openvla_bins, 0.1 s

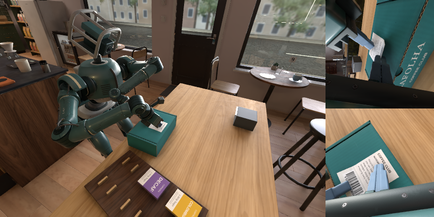R -18 79 754, 39 45 80, 69 43 -58, 0. L -87 53 787, 80 60 -7, -41 63 66, 0. Base. Camera 593, 3 -82 -57

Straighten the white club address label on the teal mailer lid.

128 129 129 128 128 128 0 128 128 128 128 128 128 1 128 128 128
